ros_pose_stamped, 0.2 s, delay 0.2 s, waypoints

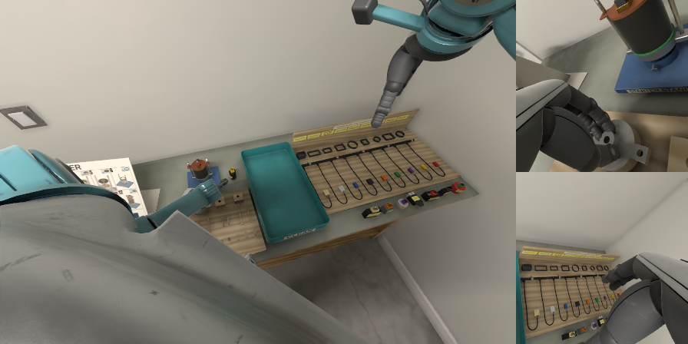R 458 22 577, 0 0 -100, 100 0 0, 96, tips 15 -12 123, 21 106 124, 4 106 125. L 268 460 47, 0 0 -100, 13 -99 0, 14, tips 15 -33 124, 24 -60 125, 6 -62 125. Base. Camera 76 41 782, 51 33 -79, 55 -84 0
right_pose: {position: {x: 0.4585, y: 0.0218, z: 0.5768}, orientation: {x: -0.707, y: -0.707, z: 0.000, w: 0.000}}
right_gripper: {position: 0.0960}
right_thumb: {thumb_x: 0.0150, thumb_y: -0.0120, thumb_z: 0.1231}
right_index: {index_x: 0.0212, index_y: 0.1056, index_z: 0.1243}
right_middle: {middle_x: 0.0040, middle_y: 0.1063, middle_z: 0.1253}
left_pose: {position: {x: 0.2683, y: 0.4597, z: 0.0465}, orientation: {x: 0.998, y: 0.064, z: 0.002, w: 0.000}}
left_gripper: {position: 0.0135}
left_thumb: {thumb_x: 0.0147, thumb_y: -0.0327, thumb_z: 0.1242}
left_index: {index_x: 0.0239, index_y: -0.0603, index_z: 0.1254}
left_middle: {middle_x: 0.0064, middle_y: -0.0621, middle_z: 0.1247}
base: {forward: 0.0000, left: 0.0000, turn_left: 0.000}

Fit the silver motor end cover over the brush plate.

right_pose: {position: {x: 0.4581, y: 0.0215, z: 0.5770}, orientation: {x: -0.707, y: -0.707, z: 0.000, w: 0.000}}
left_pose: {position: {x: 0.2764, y: 0.4663, z: 0.1129}, orientation: {x: 0.998, y: 0.064, z: 0.002, w: 0.000}}
left_gripper: {position: 0.0003}
left_thumb: {thumb_x: 0.0167, thumb_y: -0.0447, thumb_z: 0.1202}
left_index: {index_x: 0.0226, index_y: -0.0545, index_z: 0.1235}
left_middle: {middle_x: 0.0061, middle_y: -0.0566, middle_z: 0.1225}
base: {forward: 0.0001, left: 0.0001, turn_left: 0.000}
